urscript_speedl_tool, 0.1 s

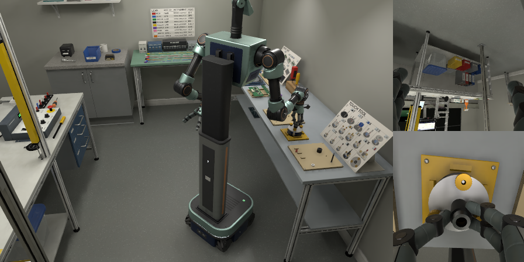R 688 1018 1686, 2 100 -4, 26 -5 -96, 17, tips 0 -17 145, 12 17 147, -12 17 146. L -50 1083 1784, -59 65 -48, 63 0 -78, 126, tips 0 75 145, 12 -74 147, -12 -74 147. Base. Camera 1964, 0 54 84, 100 1 0

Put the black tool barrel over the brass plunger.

speedl(in_tool([0.009, 0.004, 0.001, -0.02, -0.10, 2.05]), a=5) # right
rq_move(249) # right
set_thumb([0.000, -0.065, 0.025]) # right
set_index([0.000, 0.060, 0.020]) # right
set_middle([0.000, 0.060, 0.020]) # right
speedl(in_tool([0.000, 0.000, 0.000, 0.00, 0.00, 0.00]), a=5) # left
rq_move(0) # left
set_thumb([0.000, 0.000, 0.000]) # left
set_index([0.000, 0.000, 0.000]) # left
set_middle([0.000, 0.000, 0.000]) # left
set_base([0.000, 0.000, 0.00])
